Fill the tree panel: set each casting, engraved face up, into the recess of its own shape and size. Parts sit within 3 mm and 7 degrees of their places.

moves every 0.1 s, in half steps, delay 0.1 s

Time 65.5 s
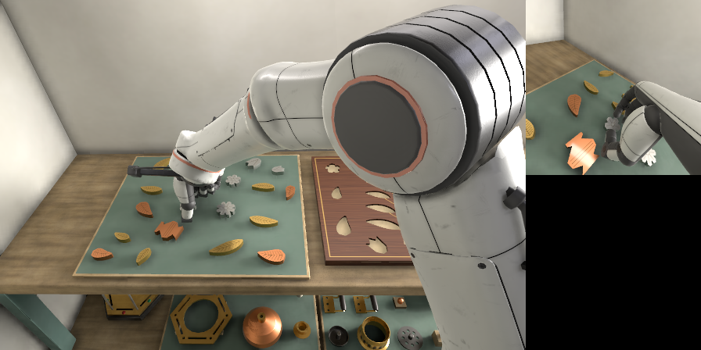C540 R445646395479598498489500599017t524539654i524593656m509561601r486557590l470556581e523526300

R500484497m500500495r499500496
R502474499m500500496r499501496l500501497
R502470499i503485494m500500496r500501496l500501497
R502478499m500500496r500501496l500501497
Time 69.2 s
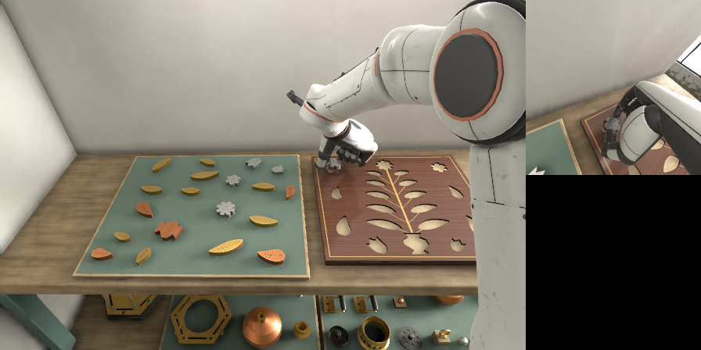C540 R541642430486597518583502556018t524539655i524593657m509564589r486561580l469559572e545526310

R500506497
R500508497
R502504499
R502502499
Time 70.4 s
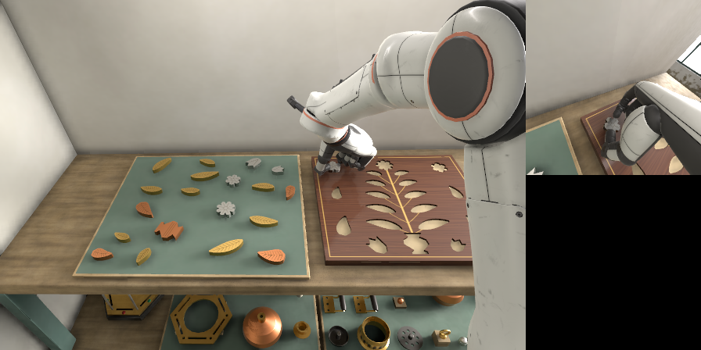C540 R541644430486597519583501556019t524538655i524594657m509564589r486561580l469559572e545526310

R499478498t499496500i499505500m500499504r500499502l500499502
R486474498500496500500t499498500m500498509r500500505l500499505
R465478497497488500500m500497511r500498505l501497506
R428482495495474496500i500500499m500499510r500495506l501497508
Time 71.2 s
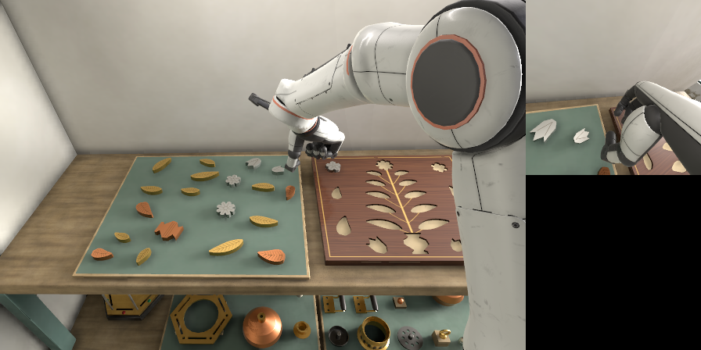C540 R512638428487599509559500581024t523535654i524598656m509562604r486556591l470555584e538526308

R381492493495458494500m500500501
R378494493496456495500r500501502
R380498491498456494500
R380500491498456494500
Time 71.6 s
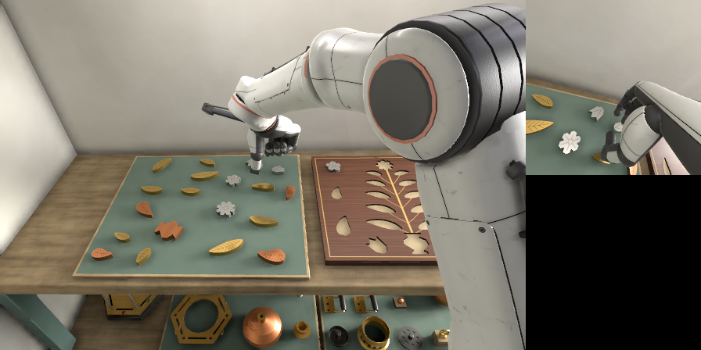C540 R486637427492600502531500595024t523535654i524598656m509562605r486557593l470555585e530529310

R378504493498458494500r500500501
R385508492499460496500
R400510491500464497500
R417510493502470499500
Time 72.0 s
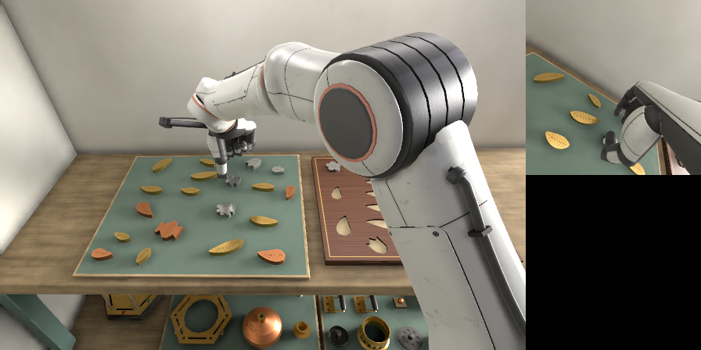C540 R462639425498600499501501600024t523535654i524598656m509562605r486557594l470555585e522536313

R436512496502478499500
R458516497502484499500
R472516496501490502500
R488508497501496502500
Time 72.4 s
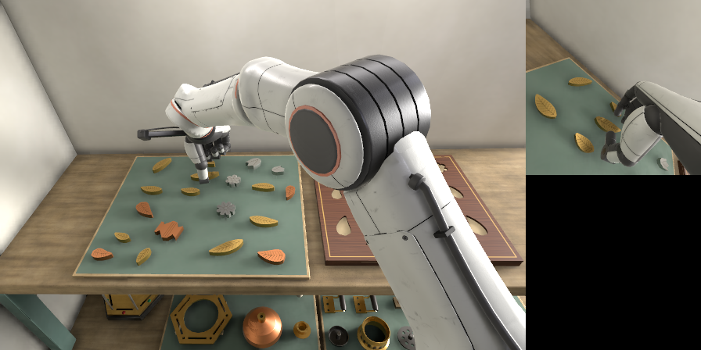C540 R451642425500600500488500599024t523535654i524598656m509562605r486557594l470555585e517540315

hold
hold
hold
R502498499
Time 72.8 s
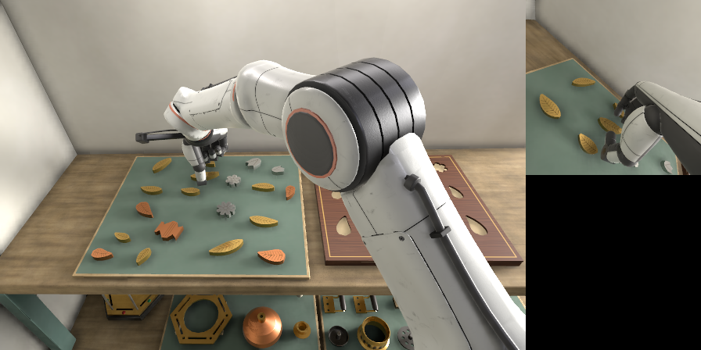C540 R450643425500600500488500599024t523535654i524598656m509562605r486557594l470555585e517540315

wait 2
R500510497501500502500t501506500i501495500
R500520497
R500516497
Ri500495500
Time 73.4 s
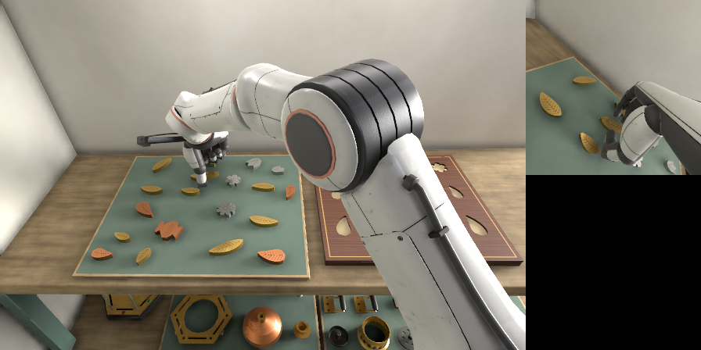C540 R450646425499600500488500599016t524540654i525594656m509562605r486557594l470555585e516541316

hold
Rt500501500i500495500
R502498499t500502500i501495500
Rt500503500i501495500
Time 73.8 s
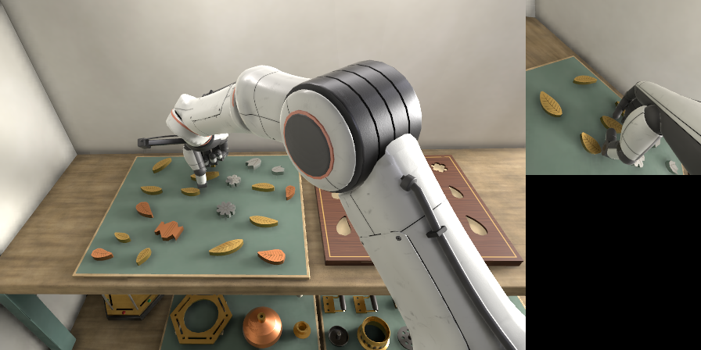C540 R450646425499600500488500599012t524542654i525589656m509562605r486557594l470555585e516541316

Rt500504500i501495500
Rt500504500i500495500
Rt500504500i500501500
Rt500503499i500496498m500500499r500500499l500500499
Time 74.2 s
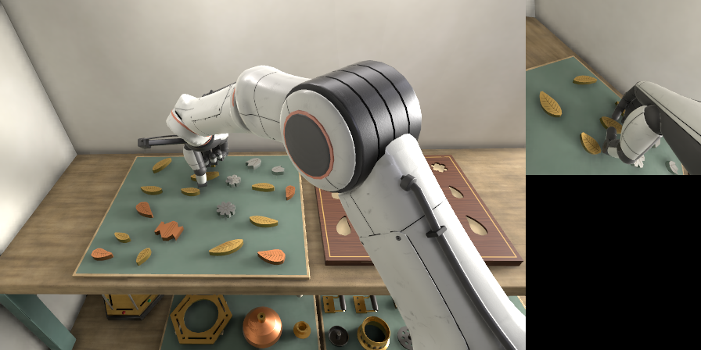C540 R450646425499600500488500599007t524545655i525585657m509562605r486557594l470555585e516541316

Rt501507497i501492496m500500496r500500496l501500496
Rt501510495i502487494m500499495
R502492499m500500495r500500496l501501496
R502484499t501512495i502487494m500500495r500500496l501501496
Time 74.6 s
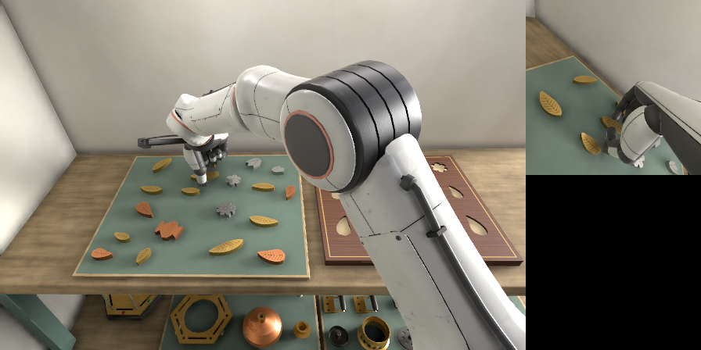C540 R450646425499600500488500599007t524545655i525585657m509561600r486557590l470556581e516541316

R502474499m500500496r500500496
R502468499m500500496r500501496l500501497
R502476499m500500496r500501496l500501497
Rm500500496r499501496l500501497
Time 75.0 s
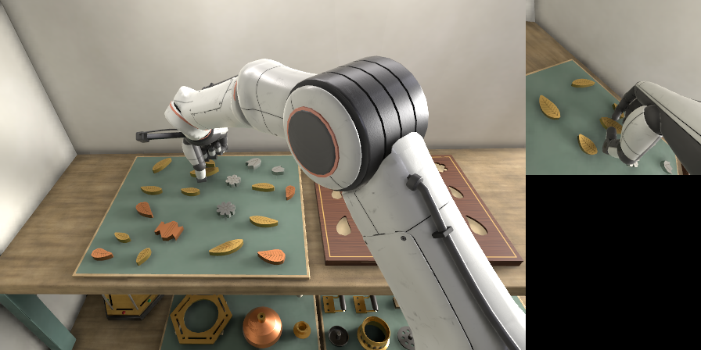C540 R450641425499600500488499599007t524544655i525584657m509562595r486557584l470557576e517539315

R500496497m500500496r499501496l500501497
hold
Rm500502498r500502498l500501498
hold
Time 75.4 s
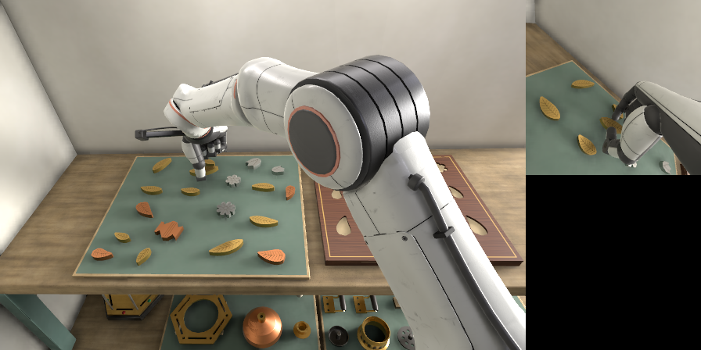C540 R450641425499600500488500599007t524544655i525584657m509562591r486558581l469558573e517540315

R509494495500506500500
R523490490500518500500m500501499r499502499l500501499
R539486482500536500500
R558484473500552500500
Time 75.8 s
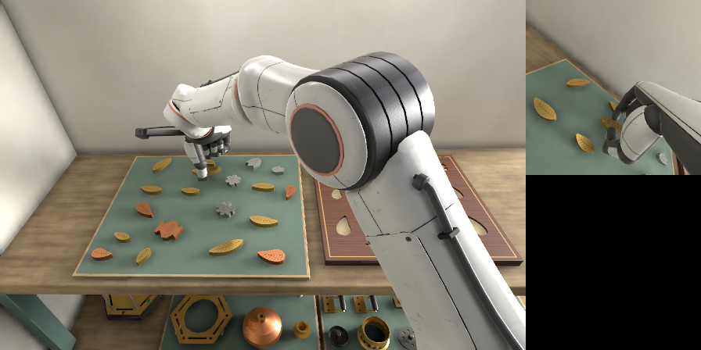C540 R455640423499600500502500600008t524544655i525584657m509564589r485561579l469560572e518537313

R570484469500564500500
R576486467500568497500
R572488470500566497500
R571488468499566498500
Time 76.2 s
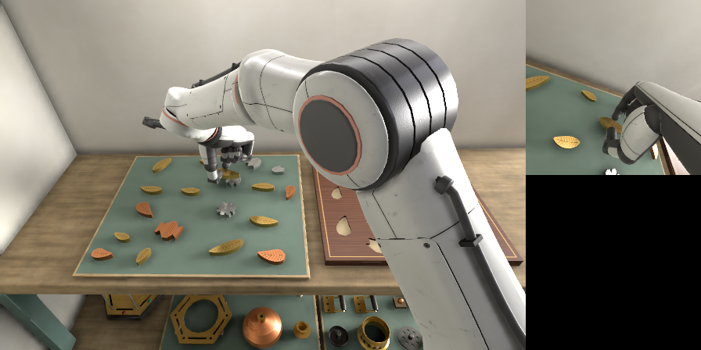C540 R470637417497600502549500587008t524544655i525584657m509564589r485561579l468560572e519534309

R573490467498568497500
R574492468498568497500
R574492468498568497500
R574492468498568497500
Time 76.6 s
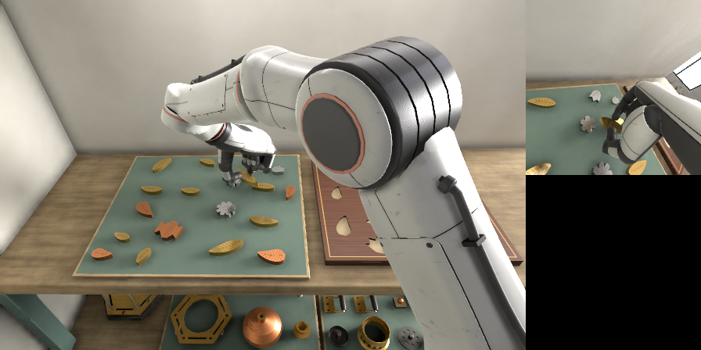C540 R485636410497600502585501553008t524544655i525584657m509564589r485561579l468560572e520534310

R573494467498568497500
R574494468498566497500
R574494468496566498500
R574496468497568500500
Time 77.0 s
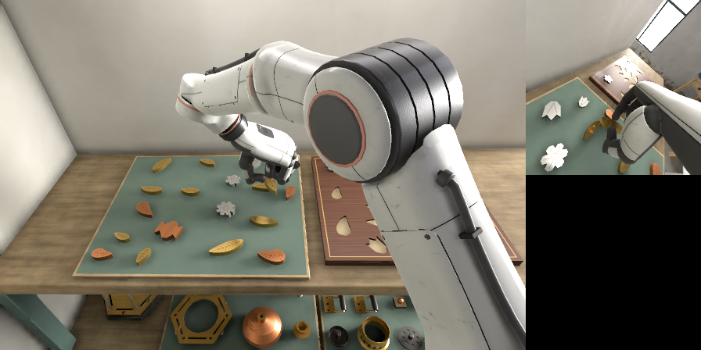C540 R501635403499600503600501505008t524544655i525584657m509564589r485561579l468560572e522536313

R573498467499568498500
R573498467499568498500
R574498468497568500500
R576498467497568500500
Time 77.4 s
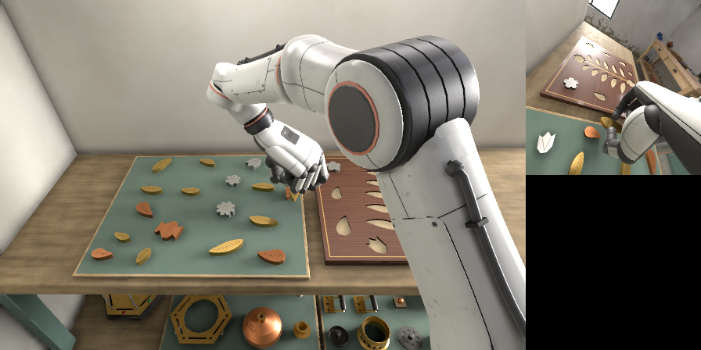C540 R517635397499600504589502455008t524544655i525584657m509564589r485561579l468560572e528536317

R573500467497568500500
R573500467497568500500
R574502468497566500500
R574502468499568498500
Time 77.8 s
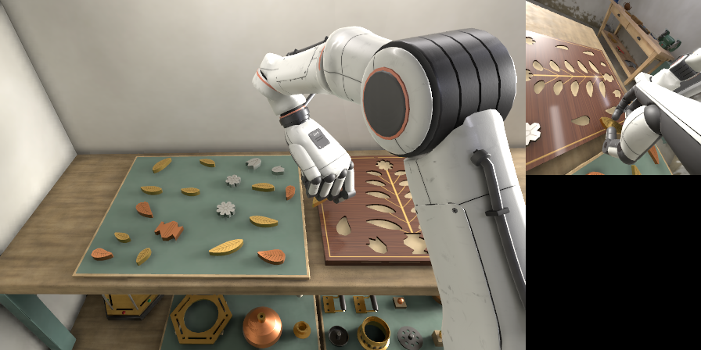C540 R533635390501600503556502417008t524544655i525584657m509564589r485561579l468560572e538535320

R573502467500566500500
R576502467500568500500
R570502469498564501500
R566504472498560501500
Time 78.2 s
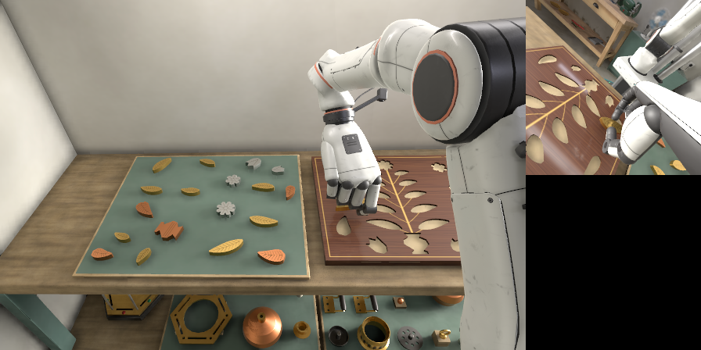C540 R548637383502600502508502400008t524544655i525584657m509564589r485561579l468560572e549533320

R559506475500552500500
R550506477500546500500
R541506481500536500500
R532506486500528500500
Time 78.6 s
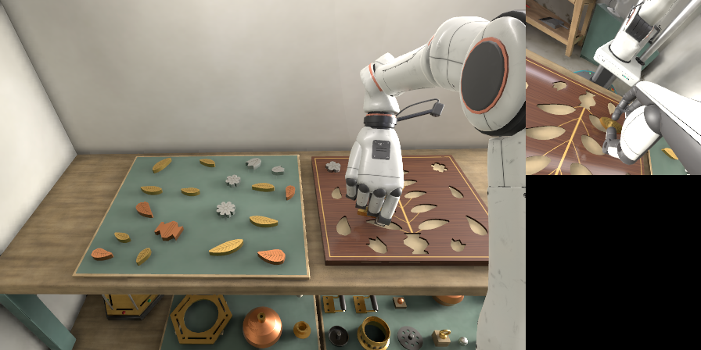C540 R559639379503600501473502404008t524544655i525584657m509564589r485561579l468560572e558531318

R521506489500520500500
R514508492500512500500
R509506495500506500500
R503502498500502500500
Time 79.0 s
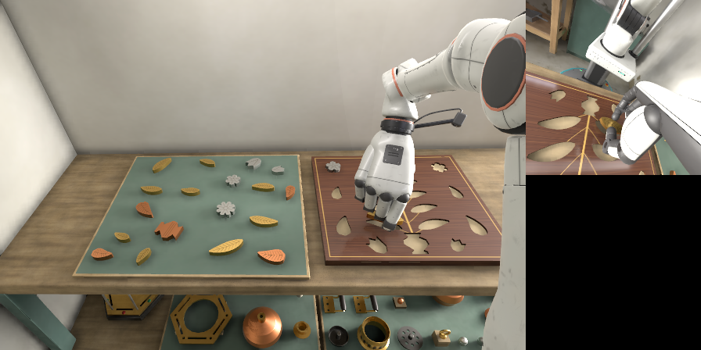C540 R563641377503600501462502407008t524544655i525584657m509564589r485561579l468560572e560531317

hold
hold
hold
hold
R502504499503500498500
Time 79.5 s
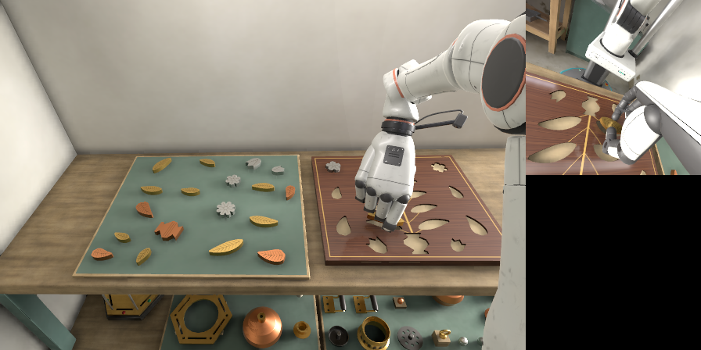C540 R563641377503600501462502408008t524544655i525584657m509564589r485561579l468560572e560531317

R504510499506500498500
R504510499
R502506499
R499506498
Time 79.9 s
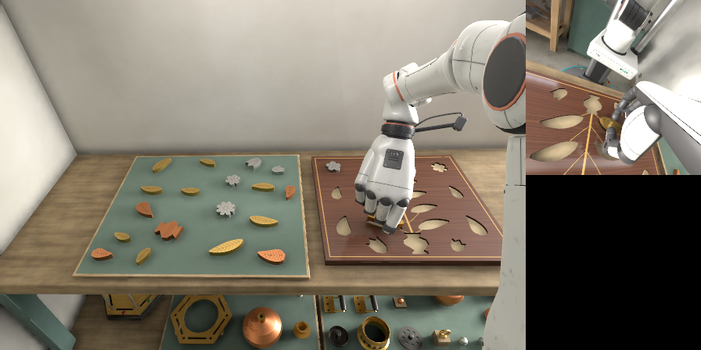C540 R563643378504600503462504408008t524544655i525584657m509564589r485561579l468560572e560530317

R500508497
R502506499
R502502499
hold
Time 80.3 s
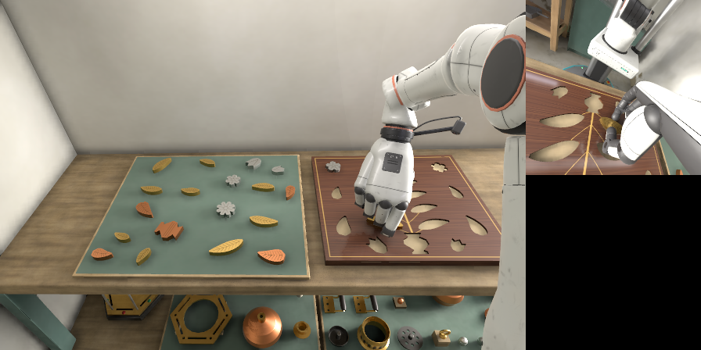C540 R563645378504600503462504408008t524544655i525584657m509564589r485561579l468560572e560531318

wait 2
R500500497t500507497i501494497
Rt501500500i500499500
Rt500499500i500501500
R502496499t500498500i500502500
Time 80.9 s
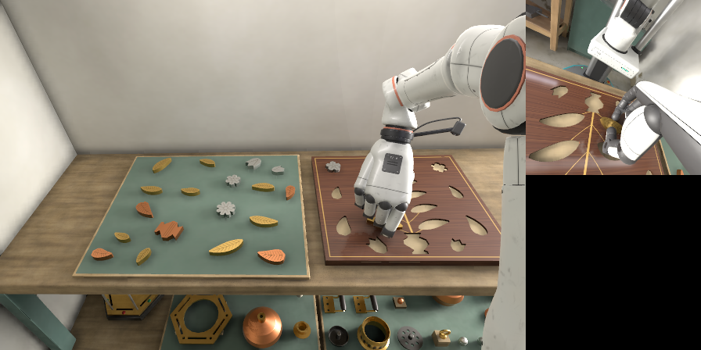C540 R563645377504600503462504408009t525544655i525584657m509564589r485561579l468560572e560531318

R502488499t500497500i500503500
R499480498t500494500i499508500m500498506r500498505l501498504
R485478497500496500500i499509499m500499508l500499505
R464480492500490500500t500497499m500500508r501496506l501497508
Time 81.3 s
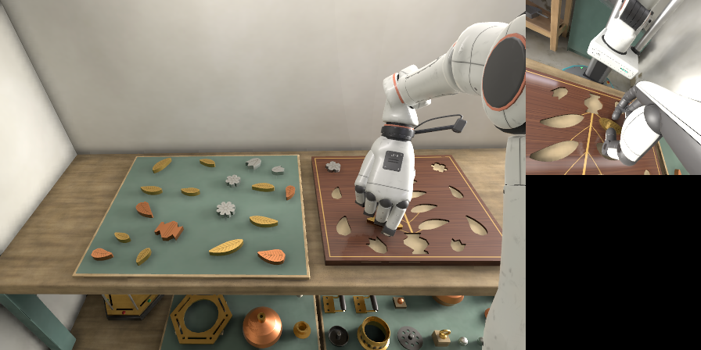C540 R563642377504600503462505408016t524540655i525590657m509563593r486559582l469558574e560530316

R429482486500480500500i500502500m500500509r500498507l501499504
R397482481498472501500m500499507r500499506
R385486478498468501500t500501500m500499506r500501505l500500502
R382490477498468501500r500500503
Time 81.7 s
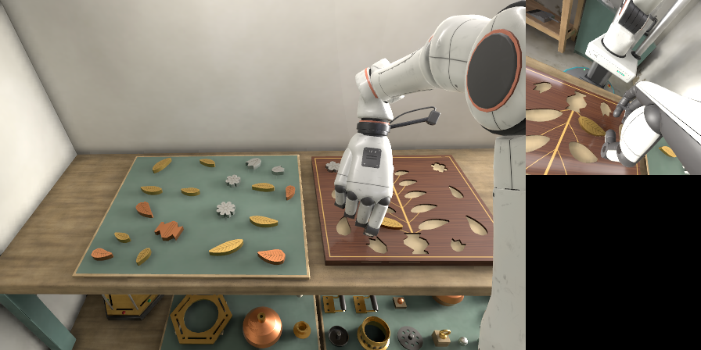C540 R545639375503600504478504402019t524538654i524595657m509562603r486557590l469557580e550528313

R379492477498468501500r500500503l500500502
R383492479500470503500l501500502
R385496478498470504500
R382500477498468504500l501499502
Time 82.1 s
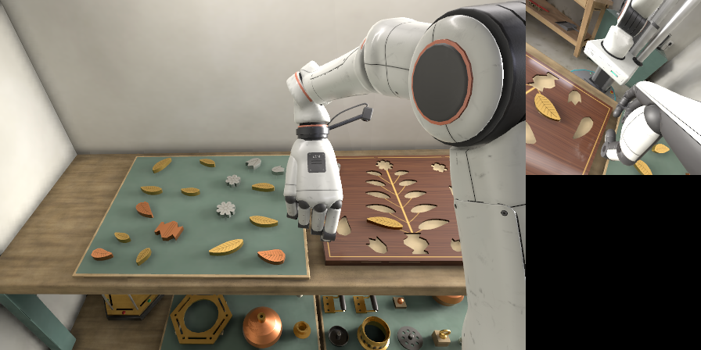C540 R519637371502600504502503400018t525539654i524594657m509562605r486557593l469557583e538529312

R383502479498468504500
R383504479498468504500
R394508480500472503500
R404510483500474503500
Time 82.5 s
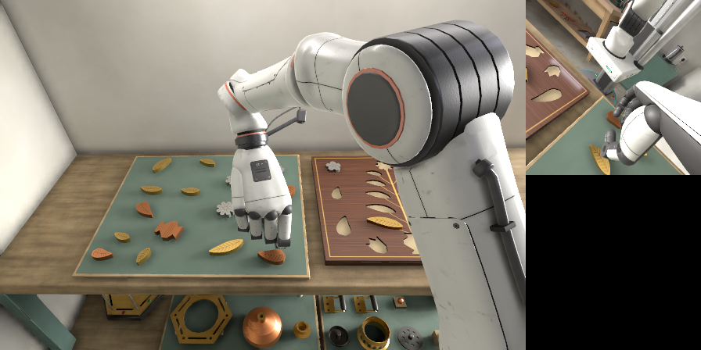C540 R492638366501600502527502404018t525539654i524594657m509562605r486557594l470556584e524535313

R421512485500478503500
R436514489500484503500
R457516493500490503500
R475516497500492503500
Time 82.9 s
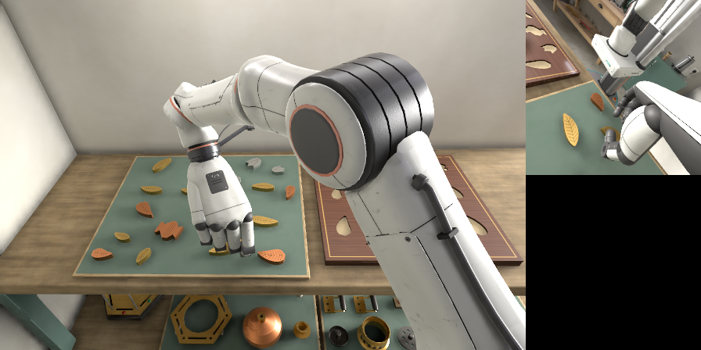C540 R475641363500600501541501409018t525539654i524594657m509562605r486557594l470556584e515541314

R490510497
hold
R503498500501500502500
R503498500
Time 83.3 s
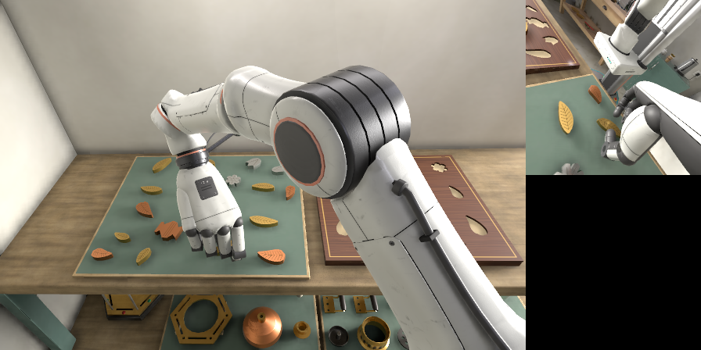C540 R473643363499600501543501410018t525539654i524594657m509562605r486557594l470556584e514542315

hold
hold
R502510499t500505500i500495500
R502520499
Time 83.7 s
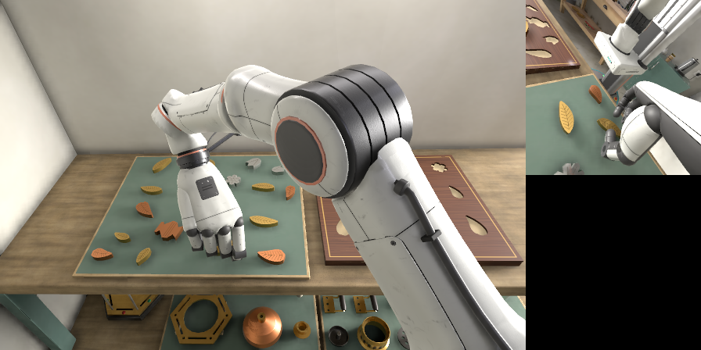C540 R473644363499600501543502410017t525540655i524593657m509562605r486557594l470556584e514542315

R502516499i501495500
Rt500502500i501495500
Ri501495500
Rt500502500i500495500
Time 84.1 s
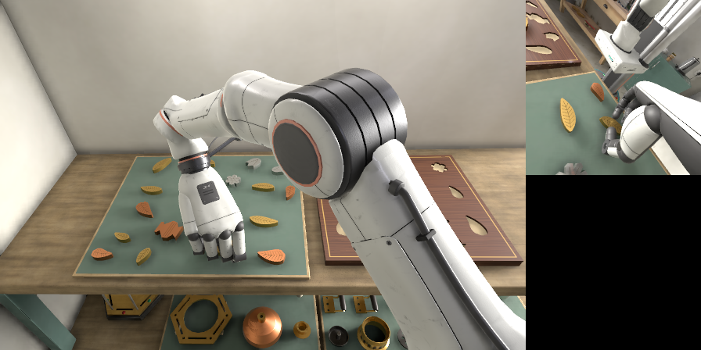C540 R473647363499600501543501410009t525544655i525587657m509562605r486557594l470556584e514543315

Rt500503500i500499500
Rt500499500i500499500
Rt500503498i500495497m500500498r500500498l500500499
Rt501508496i502490495m500499495r500500496l501500496
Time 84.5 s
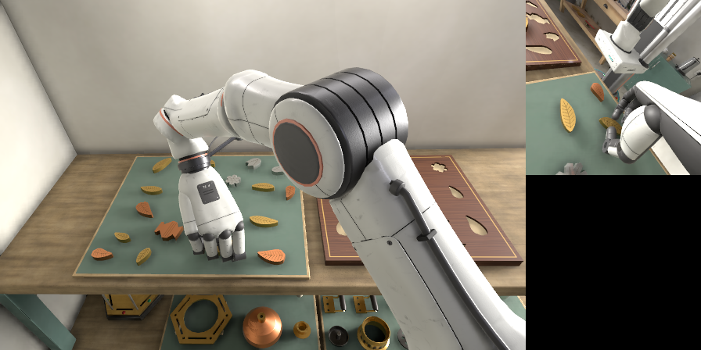C540 R473646363499600501543501410008t524544655i525585657m509562605r486557593l470556584e514543315

R502492499t501511495i502489494r500500496
R502486499m500500495r500500496l501501496
R502476499t501513495i502488495m500500495r500500496l501501497
R500470497r500501496l501501497
